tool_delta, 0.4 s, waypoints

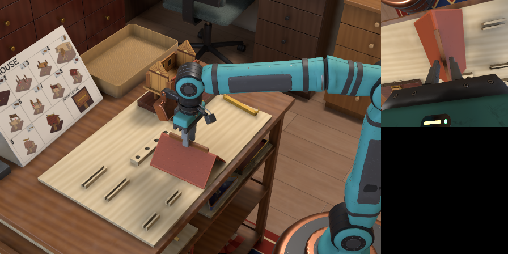R 21 1141 1292, 0 100 0, -52 0 -85, 24. Base. Camera 2116, 1 64 76, 100 -2 0

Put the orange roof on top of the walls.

R500501505 B500500500
